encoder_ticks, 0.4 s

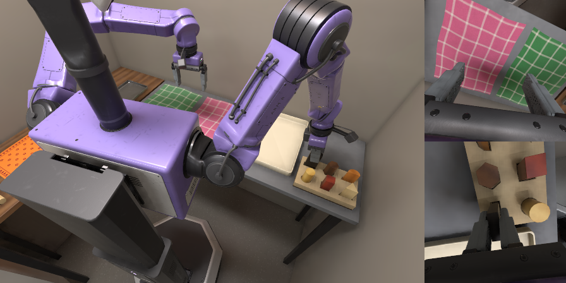R joints 163 17 -37 123 -20 -34 -86, 329 -517 84, -4 -21 -98, -98 20 0, 18. L joints 127 15 74 96 95 99 -137, 424 -18 233, 0 0 -100, 0 100 0, 94. Torso joints 735. Base. Camera -206 -308 693, 62 21 -76, 30 -95 -2
3899,2246,1627,3449,1821,1657,1075,18,3498,2220,2884,3139,3131,3174,487,94,735,0,0,2048

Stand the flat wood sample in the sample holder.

3875,2252,1630,3450,1813,1684,1080,0,3499,2220,2884,3140,3131,3173,487,94,735,0,0,2048
